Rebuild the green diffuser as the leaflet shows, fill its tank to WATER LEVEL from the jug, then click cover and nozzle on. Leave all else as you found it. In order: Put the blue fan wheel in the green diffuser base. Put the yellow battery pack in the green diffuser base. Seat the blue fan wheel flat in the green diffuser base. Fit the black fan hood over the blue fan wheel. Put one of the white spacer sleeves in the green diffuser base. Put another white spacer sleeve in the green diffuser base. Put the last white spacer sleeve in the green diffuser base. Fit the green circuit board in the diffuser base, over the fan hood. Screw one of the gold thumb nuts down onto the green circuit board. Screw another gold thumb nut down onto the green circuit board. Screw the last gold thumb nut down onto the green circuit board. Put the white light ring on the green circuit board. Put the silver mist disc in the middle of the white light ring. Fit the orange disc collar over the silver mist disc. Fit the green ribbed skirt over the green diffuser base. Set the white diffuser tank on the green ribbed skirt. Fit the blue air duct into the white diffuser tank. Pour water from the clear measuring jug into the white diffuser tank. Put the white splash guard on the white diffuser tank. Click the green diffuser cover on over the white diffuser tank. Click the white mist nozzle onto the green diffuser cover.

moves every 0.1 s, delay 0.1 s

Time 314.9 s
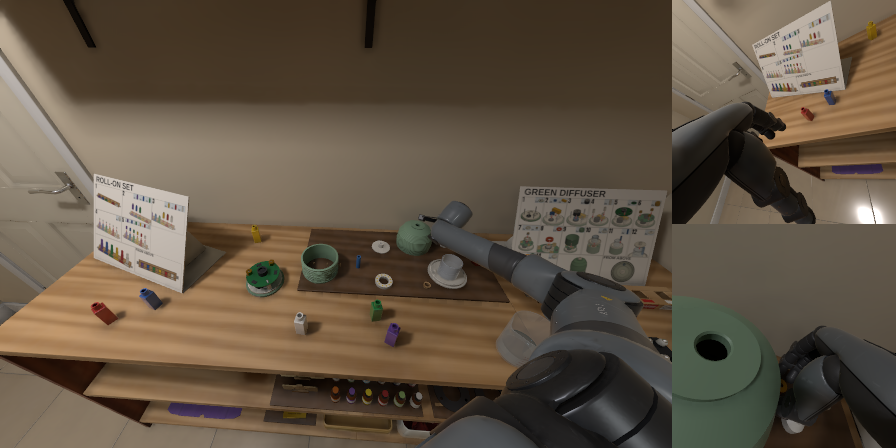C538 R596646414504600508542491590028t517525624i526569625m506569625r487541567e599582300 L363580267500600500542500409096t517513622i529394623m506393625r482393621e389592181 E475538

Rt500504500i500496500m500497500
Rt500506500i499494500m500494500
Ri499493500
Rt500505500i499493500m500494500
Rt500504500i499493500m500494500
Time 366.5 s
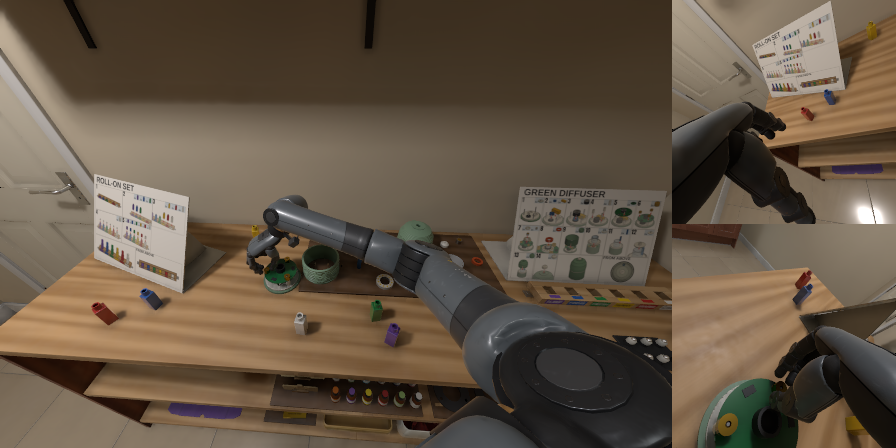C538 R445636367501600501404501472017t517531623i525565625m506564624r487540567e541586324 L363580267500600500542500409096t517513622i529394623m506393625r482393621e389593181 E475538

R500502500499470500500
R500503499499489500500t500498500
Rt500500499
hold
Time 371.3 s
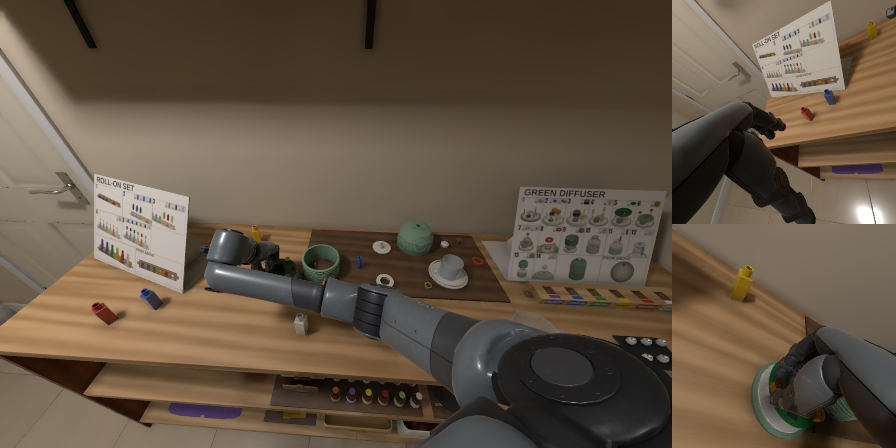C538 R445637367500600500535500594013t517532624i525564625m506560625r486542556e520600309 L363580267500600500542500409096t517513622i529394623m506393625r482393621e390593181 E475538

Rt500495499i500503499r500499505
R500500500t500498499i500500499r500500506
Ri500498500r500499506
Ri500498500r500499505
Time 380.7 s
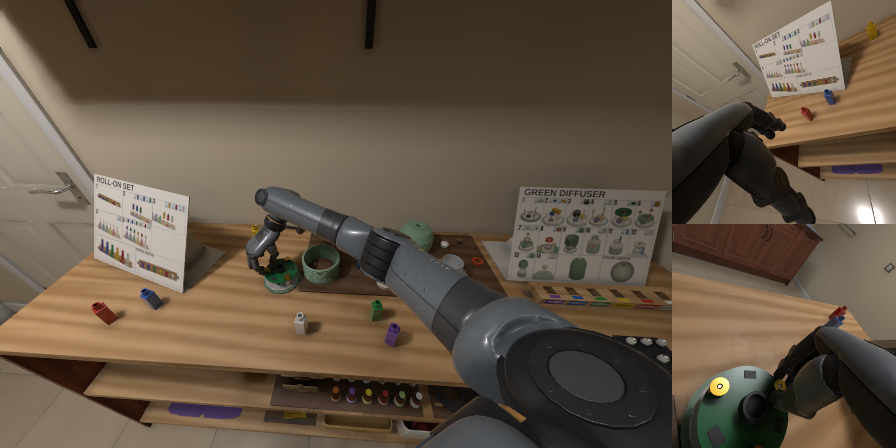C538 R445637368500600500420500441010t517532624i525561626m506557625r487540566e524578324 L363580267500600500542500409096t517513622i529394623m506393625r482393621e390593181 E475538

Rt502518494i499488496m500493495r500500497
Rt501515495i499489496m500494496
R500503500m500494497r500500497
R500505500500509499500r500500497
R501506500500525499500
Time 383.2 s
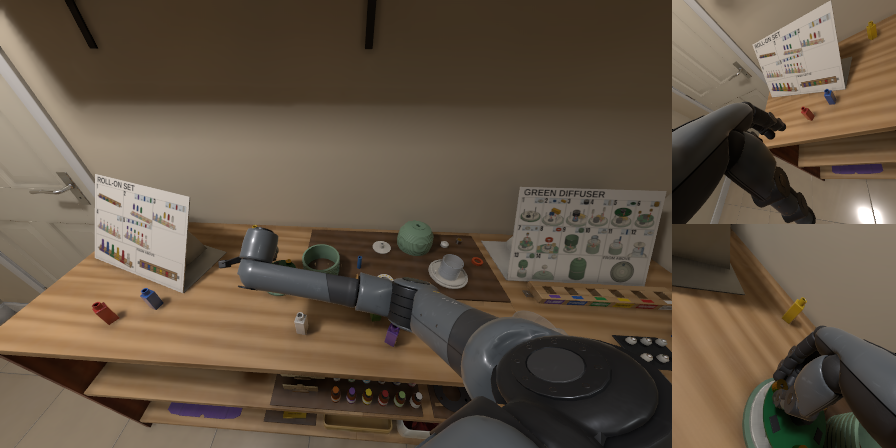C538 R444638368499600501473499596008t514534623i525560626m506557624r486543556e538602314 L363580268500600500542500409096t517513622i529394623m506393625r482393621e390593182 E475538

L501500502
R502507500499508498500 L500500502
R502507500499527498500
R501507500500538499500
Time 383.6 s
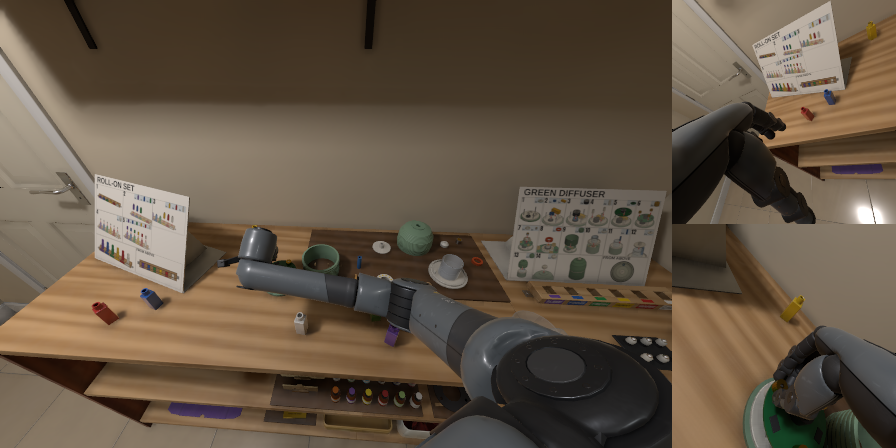C538 R444638368500600500482500598008t514534623i525560625m506557624r486543556e532602312 L363580268500600500542500409096t517513622i529394623m506393625r482393621e389592182 E475538

R500507499500526499500
Rt511520493
L500500501
hold
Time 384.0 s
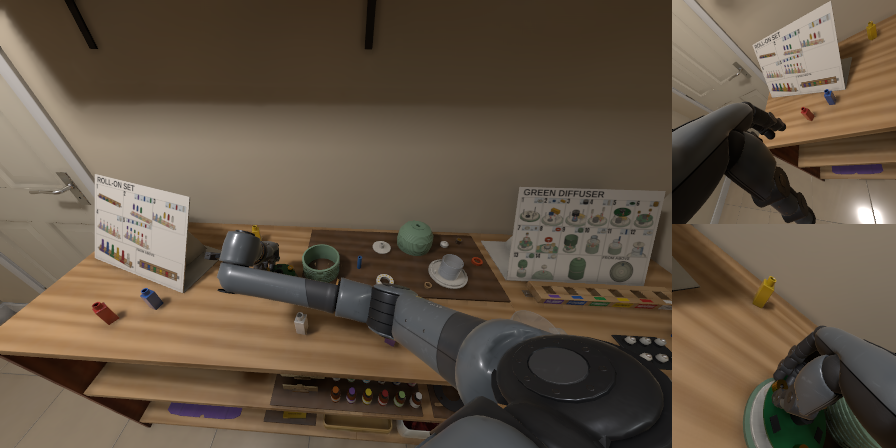C538 R444638368499600501512499599009t515534623i525560625m506558625r486543556e527602311 L363580268500600500542500409096t517513622i529394623m506393625r482393621e389593182 E475538

R500508500
R500510500
R500511500499508499500
R500512501499527499500
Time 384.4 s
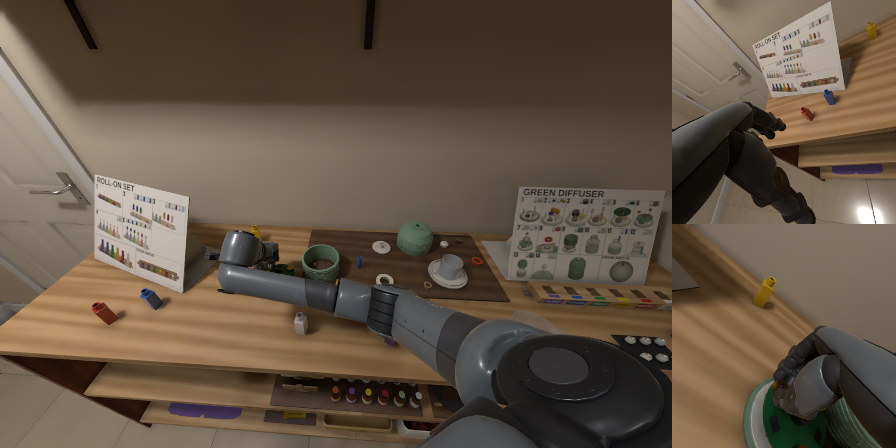C538 R444638368499600501512499599009t515534623i525560625m506557625r486543556e527602311 L363580268500600500542500409096t517513622i529394623m506393625r482393621e389593182 E475538

R500511501499538499500e462490490
R501511500499526498500t503520493m500489495
hold
hold
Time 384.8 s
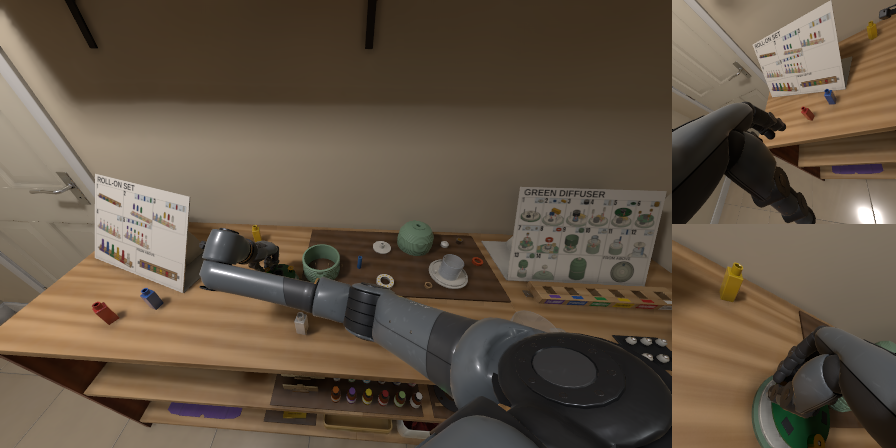C538 R444638368500600501547499588005t522536623i524557625m506559624r486543556e516598308 L363580268500600500542500409096t517513622i529394623m506393625r482393621e390593181 E475538

hold
R503508498t498511497i499494498m500493498
R503506498t500503499i500499499m500498499
R503505498t500499500i500501500m500501500
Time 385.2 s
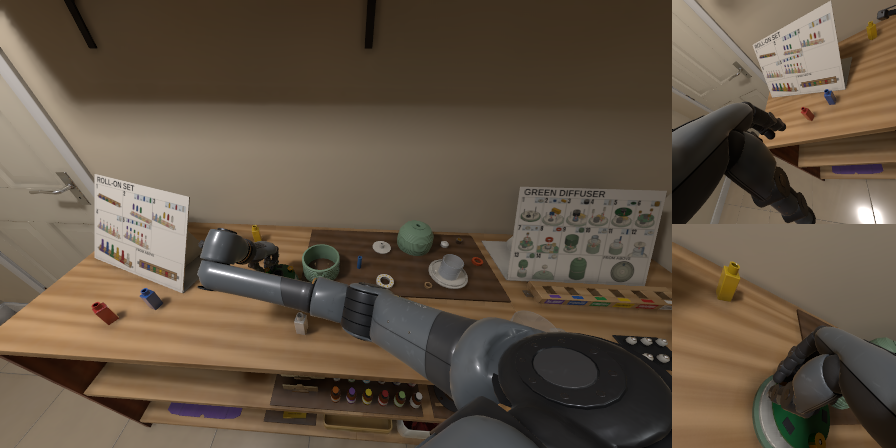C538 R444638368500600501548499588005t521536623i524557625m506559624r486543556e515598308 L363580267500600500542500409096t517513622i529394623m506393625r482393621e389593181 E475538

R504504498t500498500i500501500m500501500 L502499501
R504503498t500497500i500502500m500501500
R503502499t500497500i500503500m500502500 L501500501
R502499499t500495500i500505500m500503500
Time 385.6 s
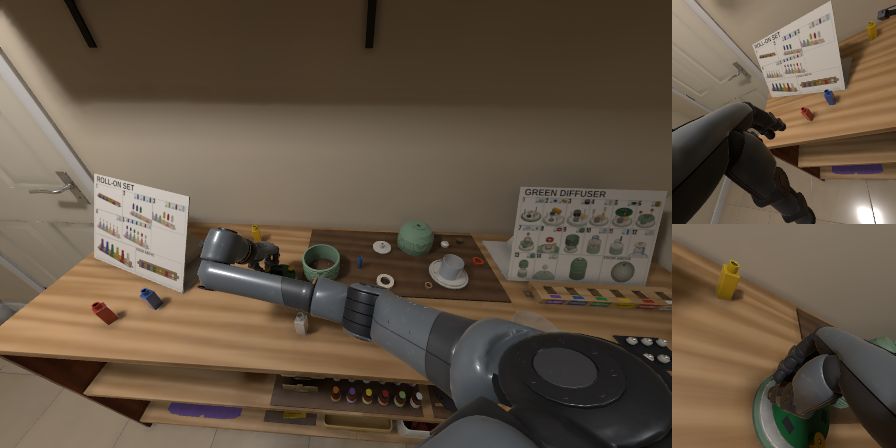C538 R444638368500600500548500587009t521535623i525559624m506562624r486543556e515598308 L363580268500600500542500409096t517513622i529394623m506393625r482393621e389592181 E475538

R501494499m500504500 L500500499
R501487500t500498500i500504500
R501483500t499499500i500503500m500500501r500499503
R500488500t497499500i500501500r500498506
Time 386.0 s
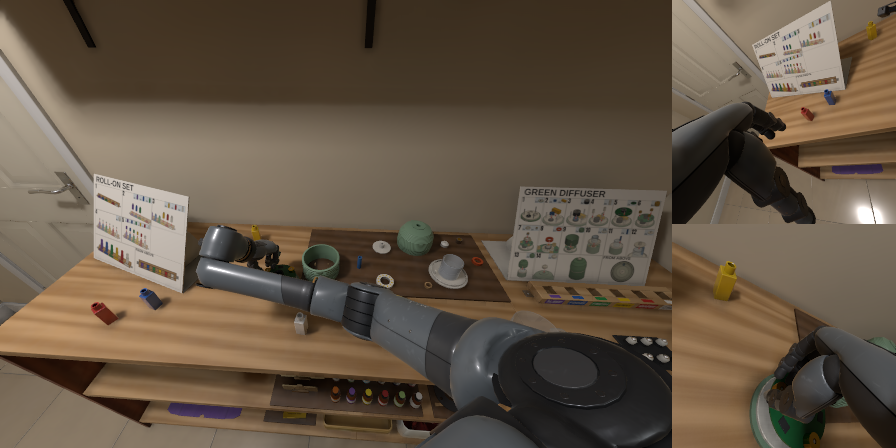C538 R445635367500600500549500587017t521531623i525563624m506565624r486543556e515598308 L363580267500600500542500409096t517513622i529394623m506393625r482393621e389592181 E475538

Rm500499500r500498507
Rt497499501r500498506
Rr500499505
hold
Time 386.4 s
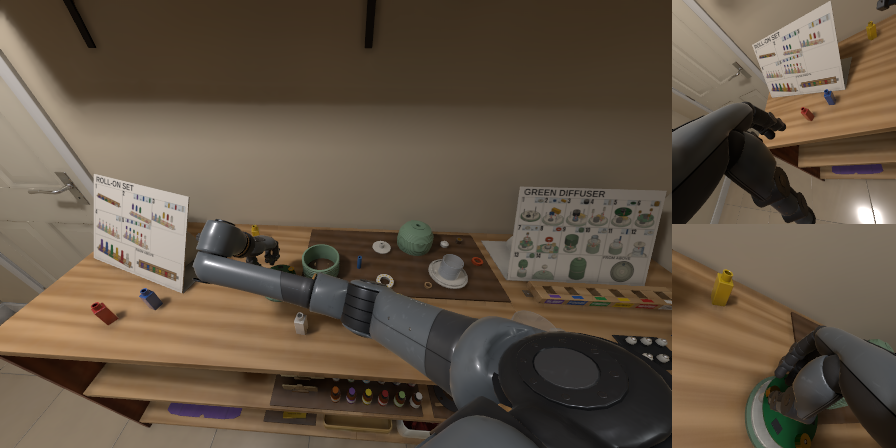C538 R445632367500600500549500587018t518530623i525564624m506564624r487541563e515597309 L363580267500600500542500409096t517513622i529394623m506393625r482393621e390592181 E475538

Rt499500500
Rt499498500i500502501
Rt499490502i501512503m500494496
Rt499475502i502526503m500482478
Rt500467500i503531500m500480462
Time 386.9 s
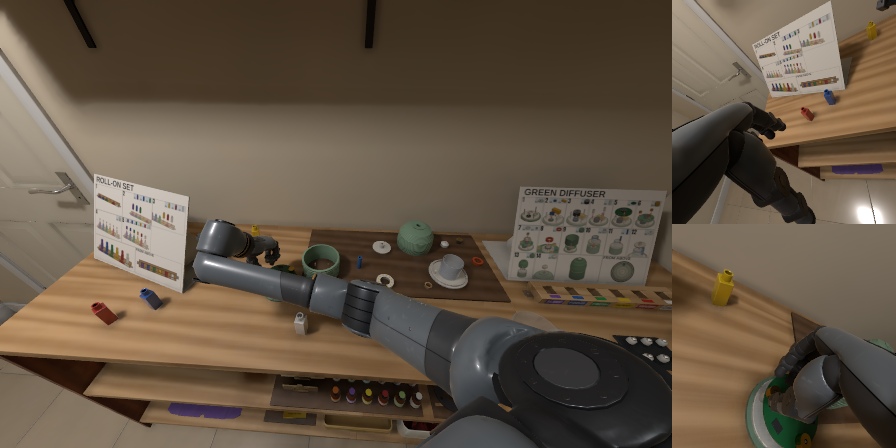C538 R445632367500600500549500587023t517527624i525568626m506563623r487540566e515597309 L363580267500600500542500409096t517513622i529394623m506393625r482393621e389592181 E475538

Rt501468496i503528496m500488459
Rm500496477
Rm500499491
Rm500500496
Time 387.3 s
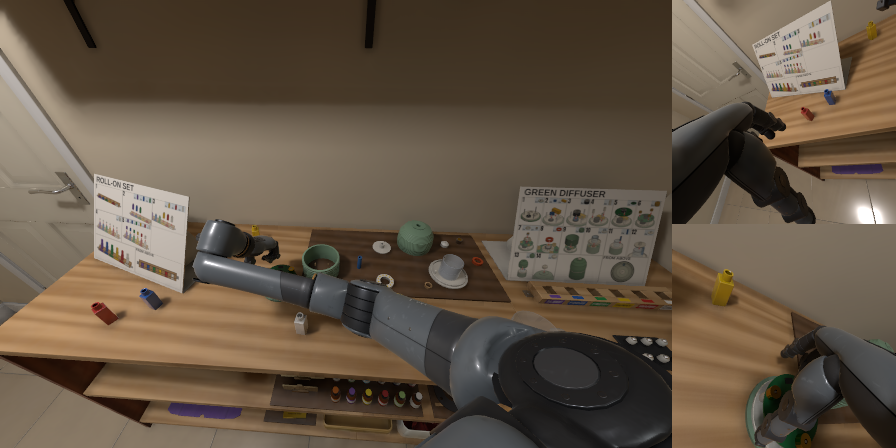C538 R445632367500600500549500587066t517491623i529603625m506543579r487540566e515597309 L363580267500600500542500409096t517513622i529394623m506393625r482393621e389592181 E475538

hold
hold
hold
hold
R508489500500497500500t500512502i500494501
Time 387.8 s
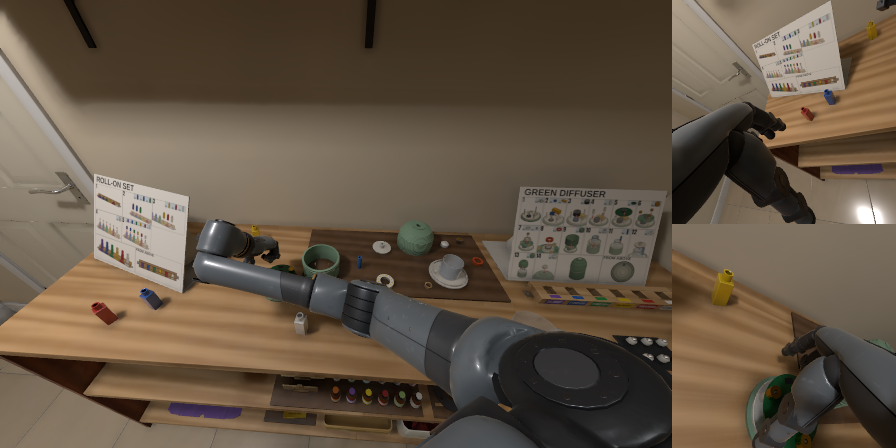C538 R445632367500600500549500587071t517487622i529605624m506544575r487540566e515597309 L363580267500600500542500409096t517513622i529394623m506393625r482393621e389592181 E475538

R518479500500494500500t500518502i499489501
R532478501500490500500i499489500
R544481501500487500500t499505500i499492499e550512509
R551487502500485500500t500501500i500499500e558511506
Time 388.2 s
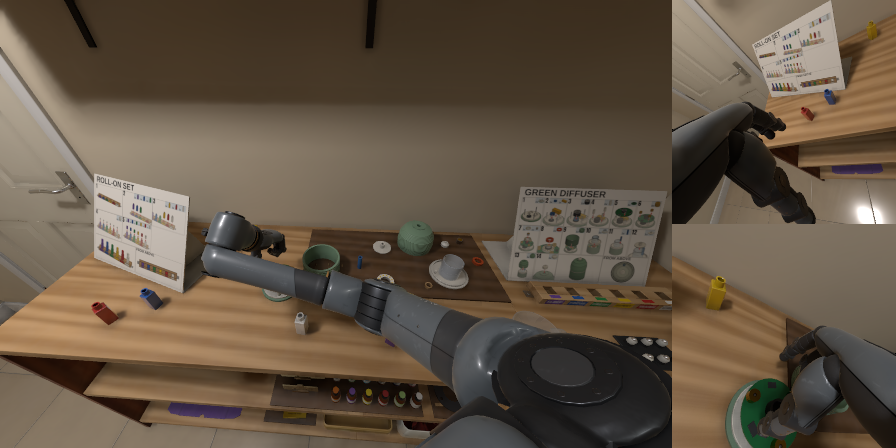C538 R453625368500600500541500591049t517503624i528593626m506543575r487540566e524600311 L363580267500600500542500409096t517513622i529394623m506393625r482393621e390593181 E475538

R554492502499484500500t500508500i500495501m500500499
R554496501499485500500t500502500i500498500
R553498500499486500500
R553500500499486499500i500499499
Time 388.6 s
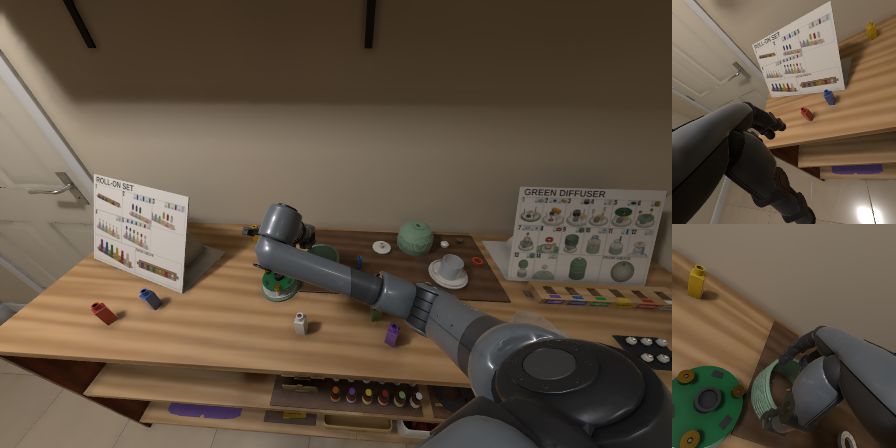C538 R476621368500600500519500598042t517508624i527588626m506544575r487540566e550605311 L363580267500600500542500409096t517513622i529394623m506393625r482393621e389593181 E475538

R554500500500486499500t500505500i500497500e559497483
R554500499500486500500t500514499i499489500m500500497r500500498
R554500499499486500500t500501500i500497500m500501500r500500501
R554501498499486500500t500494500i500502500m500500501r500500501
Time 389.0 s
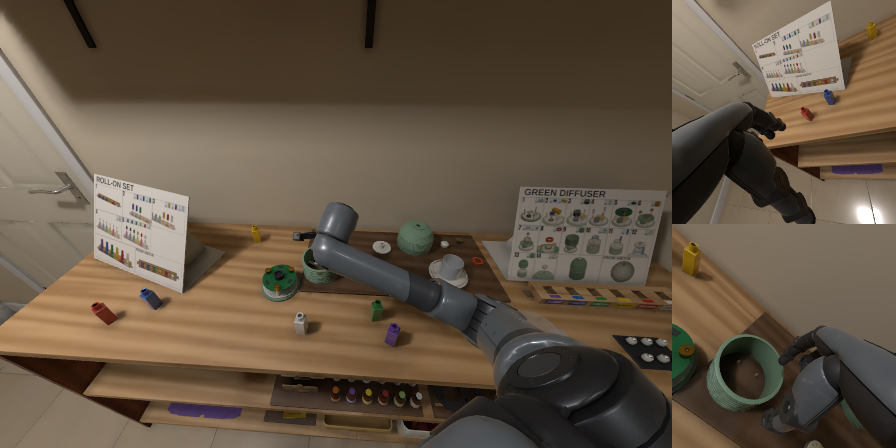C538 R502621368500600500494500600032t517514624i527582625m506544573r487540565e582603299 L363580267500600500542500409096t517513622i529394623m506393625r482393621e389593181 E475538

R553503497500487500500t500491500
R553507496500486500500
R551512496500486500500
R546520496500487500500i500501500
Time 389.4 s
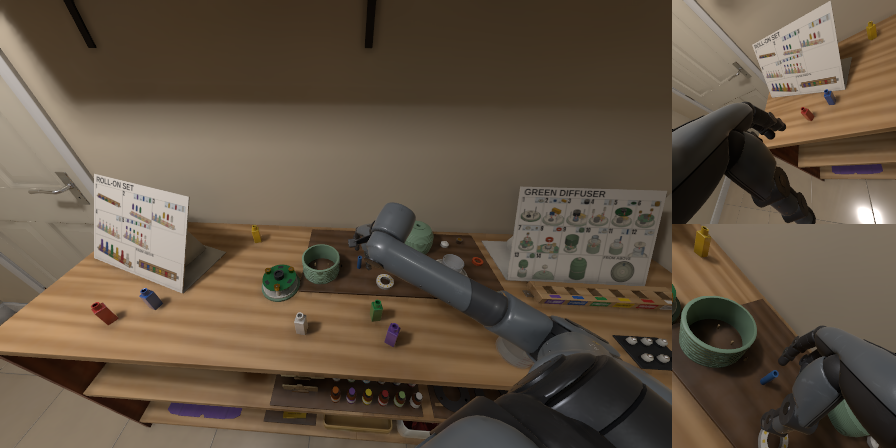C538 R526623367500600500473500596043t517506624i527586625m506544575r487540567e601598283 L363580267500600500542500409096t517513622i529394623m506393625r482393621e389593181 E475538

R539527497499488500500
R525529498499492500500
R512526499500497500500
R504516500
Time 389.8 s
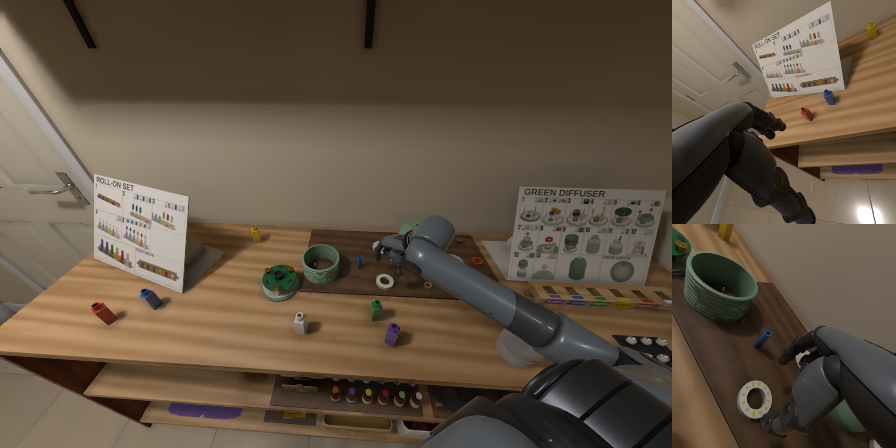C538 R540633366500600500459500591044t517505623i527587625m506544575r487540567e606596274 L363580267500600500542500409096t517513622i529394623m506393625r482393621e389593181 E475538

hold
hold
hold
hold
R499504499
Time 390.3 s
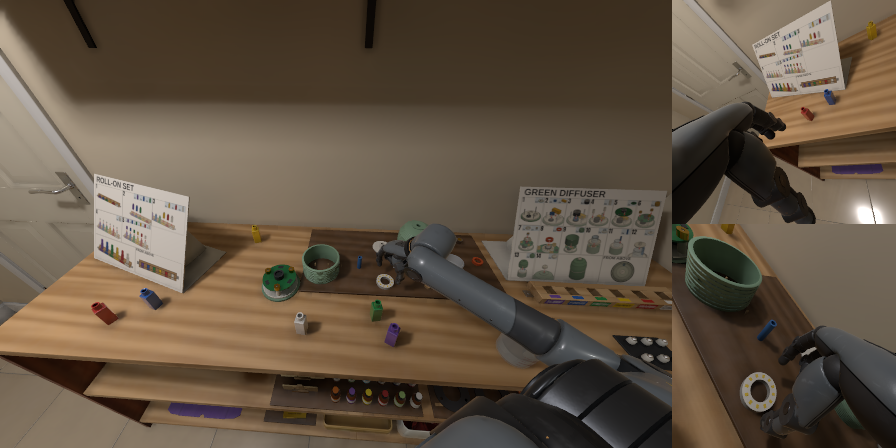C538 R541637366500600500459500591044t517505623i527587625m506544575r487540567e606597272 L363580267500600500542500409096t517513622i529394623m506393625r482393621e389593181 E475538

R497510498
R497516497
R497519497
R498518498
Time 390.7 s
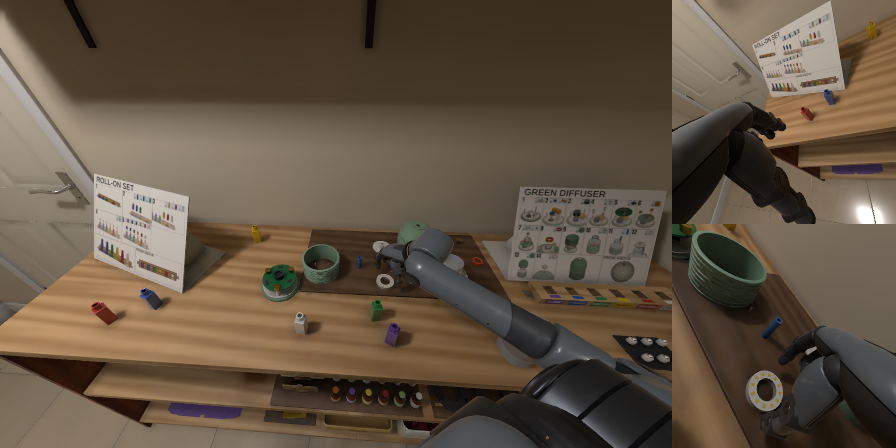C538 R540642365500600500459500591044t517505623i527587625m506544575r487540567e605599271 L363580267500600500542500409096t517513622i529394623m506393625r482393621e389593181 E475538

R499513500
R500507500
hold
hold
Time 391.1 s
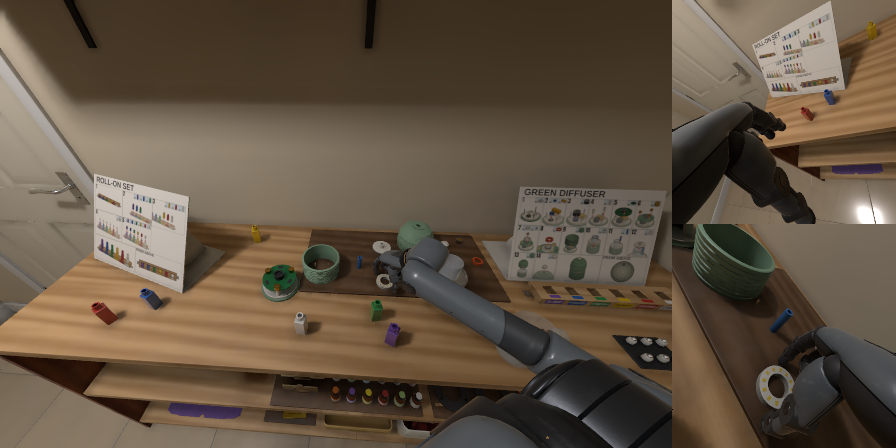C538 R539646365500600501459499591043t517505623i527586625m506544575r487540567e604600270 L363580267500600500542500409096t517513622i529394623m506393625r482393621e389593181 E475538

R501503500
hold
R501501500
R501500500
R501500501
hold
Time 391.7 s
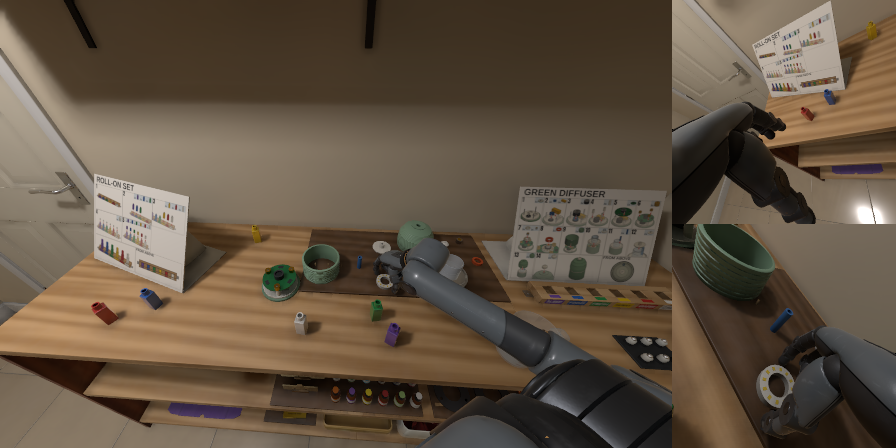C538 R539646365500600500459500591044t517505623i527587625m506544575r487540567e604600270 L363580267500600500542500409096t517513622i529394623m506393625r482393621e389593181 E475538

Ri500500499
hold
Rt500502500i500498500
Rt500504500i499494500
hold
Rt500503500i499494500
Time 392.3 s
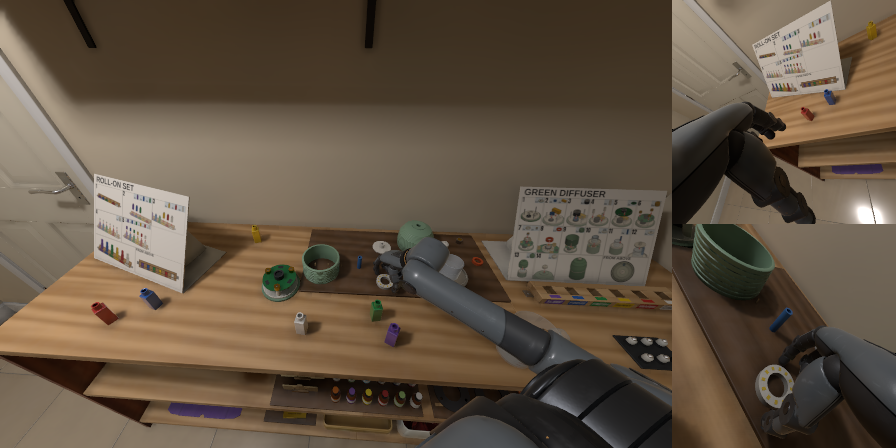C538 R540646365500600500459500591041t517507623i527586625m506544575r487540567e604600270 L363580267500600500542500409096t517513622i529394623m506393625r482393621e389593181 E475538

Rt500503500i499494500
hold
Rt500503500i499495500
Rt500503500i500495500
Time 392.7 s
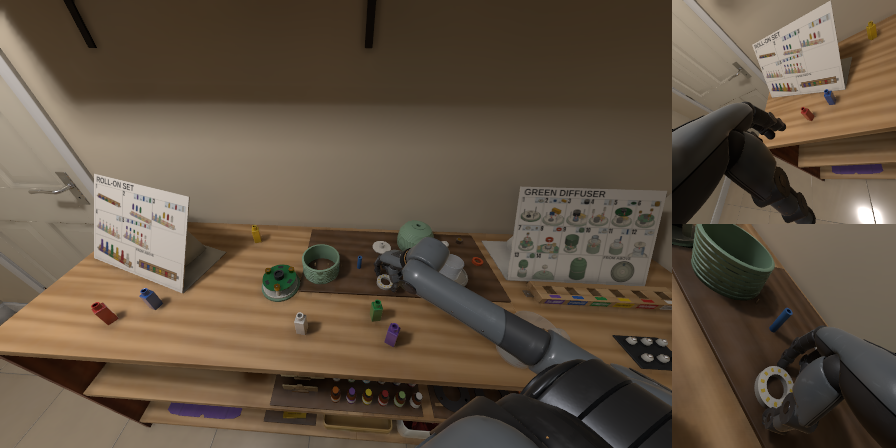C538 R540646365500600500459500591034t517510623i526578625m506544575r487540567e604600270 L363580267500600500542500409096t517513622i529394623m506393625r482393621e389593181 E475538

Rt501500500i500499500
Rt501505500i500494499m500500499r500500498
Rt501511499i499489498m500500497r500500497
Rt500513499i499488498
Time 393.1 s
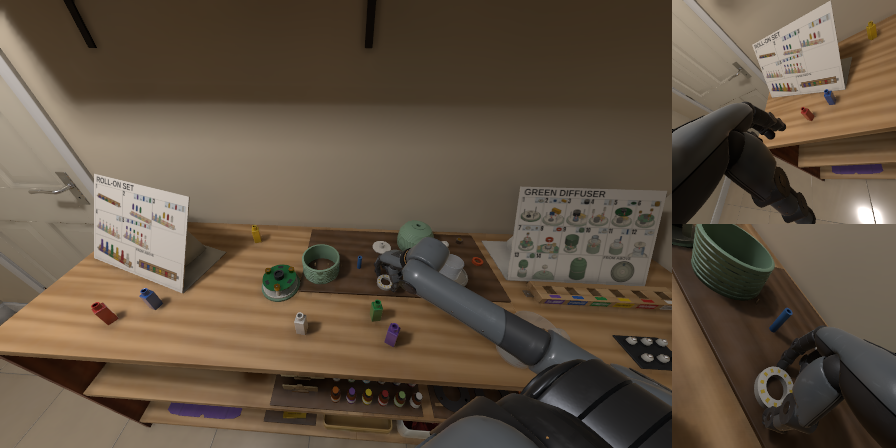C538 R539646365500600500459500591033t517511624i526576625m506544574r487540566e604600270 L363580267500600500542500409096t517513622i529394623m506393625r482393621e389593181 E475538

R500499500t500514499i499487498m500500497r500500497
R500492500t501514499i499486498m500500497r500500497
R499483500m500500497r500500497
R494472500t503514499m500500497r500500497
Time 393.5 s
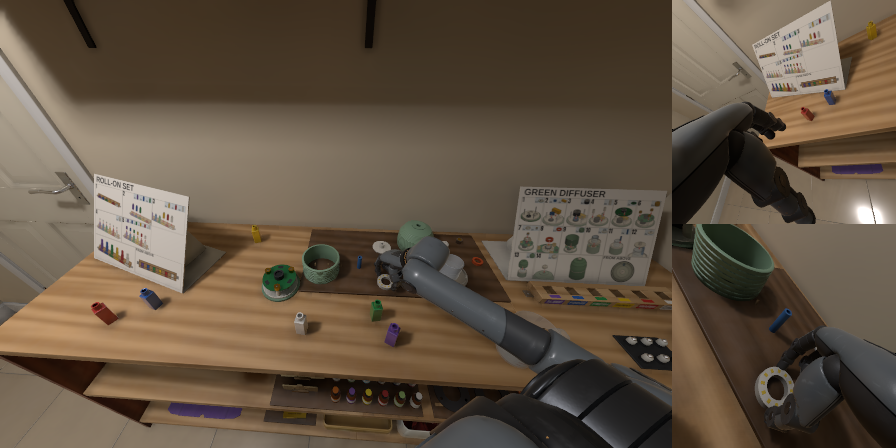C538 R539645365500600500459500591031t515512623i526576625m506544571r487540563e604600270 L363580267500600500542500409096t517513622i529394623m506393625r482393621e389592181 E475538

R487463501
R476463502m500500497r500501497
R464468502
R455476503m500500497r500501498
